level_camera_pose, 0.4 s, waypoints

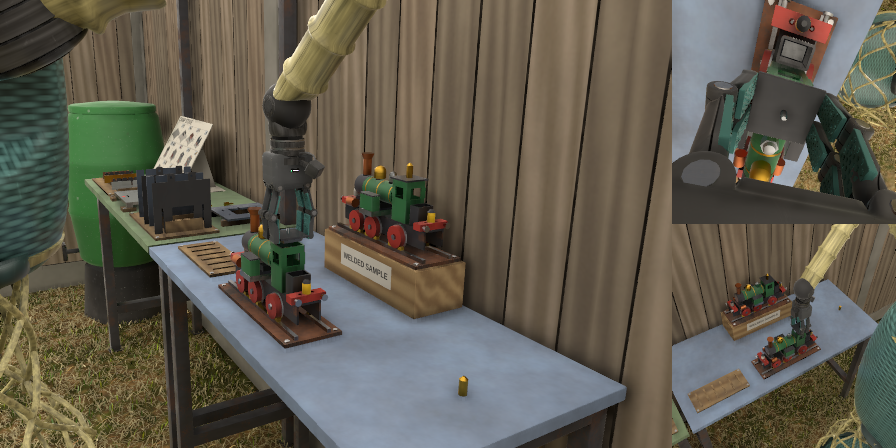R -85 298 1072, 1 100 0, -86 0 -51, 57. Base. Camera 484, 0 26 97, 100 -2 0
R479575518501600500414500449057 B500500500

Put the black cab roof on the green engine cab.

R479576518501600500414500449047
